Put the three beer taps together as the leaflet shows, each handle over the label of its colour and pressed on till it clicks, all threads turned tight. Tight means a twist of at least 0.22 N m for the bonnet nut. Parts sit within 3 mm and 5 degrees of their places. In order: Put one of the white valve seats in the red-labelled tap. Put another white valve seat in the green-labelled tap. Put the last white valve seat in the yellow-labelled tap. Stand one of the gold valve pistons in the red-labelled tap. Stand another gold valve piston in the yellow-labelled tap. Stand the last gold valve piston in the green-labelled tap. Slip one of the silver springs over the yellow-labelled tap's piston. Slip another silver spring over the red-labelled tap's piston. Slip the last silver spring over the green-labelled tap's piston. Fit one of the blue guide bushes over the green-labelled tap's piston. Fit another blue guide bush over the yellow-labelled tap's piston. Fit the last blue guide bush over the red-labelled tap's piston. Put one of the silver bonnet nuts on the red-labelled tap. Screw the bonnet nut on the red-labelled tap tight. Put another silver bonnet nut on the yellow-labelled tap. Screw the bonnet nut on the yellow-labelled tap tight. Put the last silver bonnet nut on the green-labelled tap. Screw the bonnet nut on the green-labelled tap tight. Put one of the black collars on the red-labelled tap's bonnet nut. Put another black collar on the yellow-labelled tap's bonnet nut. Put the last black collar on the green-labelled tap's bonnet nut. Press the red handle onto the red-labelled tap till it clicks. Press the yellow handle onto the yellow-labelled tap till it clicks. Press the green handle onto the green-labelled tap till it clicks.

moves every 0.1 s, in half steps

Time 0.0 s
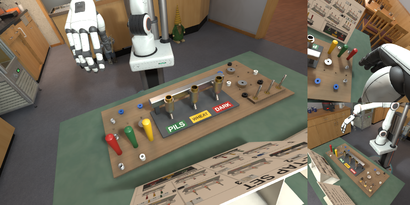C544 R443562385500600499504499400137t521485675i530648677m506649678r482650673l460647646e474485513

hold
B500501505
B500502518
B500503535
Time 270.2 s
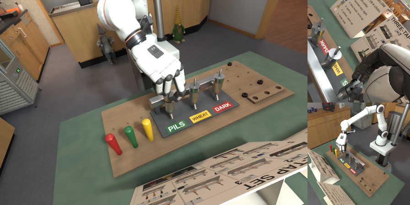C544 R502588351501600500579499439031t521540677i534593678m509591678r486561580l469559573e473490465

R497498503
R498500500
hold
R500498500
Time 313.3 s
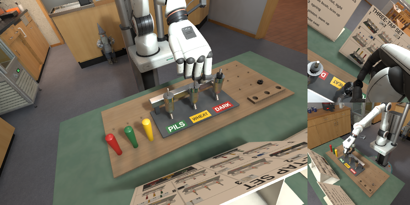C544 R527585361501600500534500406007t524546654i526585656m509564589r486560580l469560573e479486482

R498534502
R498538502t502505498i500494497r500501499
R500528502
R498514500t501504499i500496498
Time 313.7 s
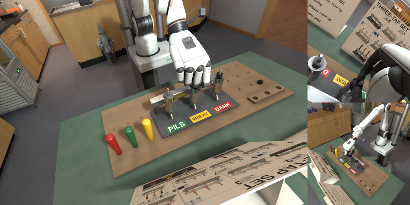C544 R527592361501600500534500406007t525546654i525584656m509564589r486561579l469560572e480486479

R498504500t500501500i501499500
Rt499500500i500501500r500499500
Rt499499500i500502500
Rt500498500i500502500
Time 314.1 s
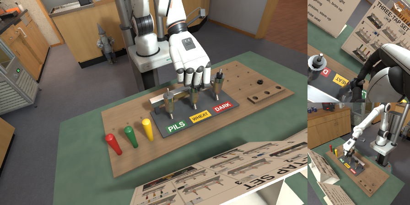C544 R527592360501600500534500406009t524545655i525587656m509564589r486560580l469560572e480486479

Rt500497500i500502500
Rt500496500i500503500
Ri500504500m500499502r500500502l500499501
Rt500499500i499503500m500499507r500497504l501497504
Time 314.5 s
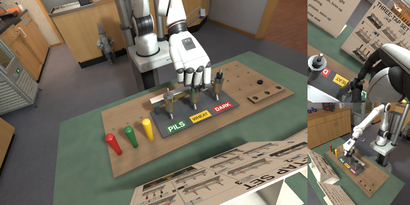C544 R527592360501600500534500406015t524541655i525590656m509564590r486560581l468559573e480486479

Rm500497511r500498508l502496506
Rt500501500m500498511r500499506l500499506
Rm500500508r500500504l500499504
Rm500501505r500500503
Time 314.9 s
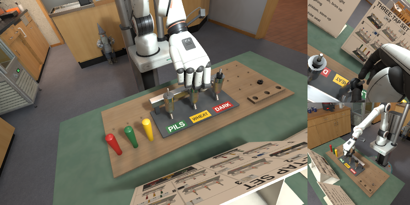C544 R527592360501600500534500406013t524542655i524591656m509561602r486558587l469557580e480486479

Rr500500503l501500502
Rr500500503l501500502
R498496502t500497500i500503500m500500501r500500503l501500502
R498488502r500500503l500500503
